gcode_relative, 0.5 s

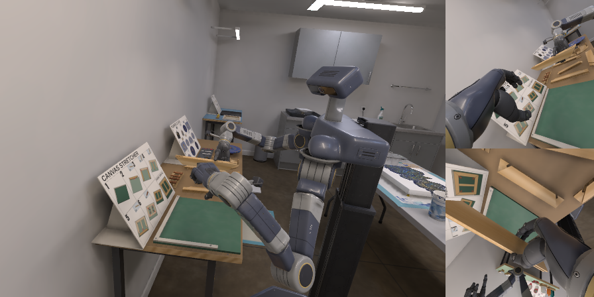R 493 -60 200, -7 99 -12, 1 -12 -99, 34, tips 15 21 124, 23 70 125, 6 70 125, -10 43 56, -22 42 51. L 429 295 266, 40 -46 -79, -53 59 -61, 66, tips 15 -7 124, 24 -87 125, 6 -88 125, -10 -40 66, -22 -39 60. Base. Camera 216 971 626, 22 -93 -31, -96 -26 9

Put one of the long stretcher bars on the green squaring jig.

T1 G91 G1 X-11.0 Y68.9 Z16.2 A26.2 B1.7 C-2.8 S19.4
T2 G91 G1 X61.6 Y-98.4 Z17.4 A-11.3 B-9.5 C-26.5 S65.9
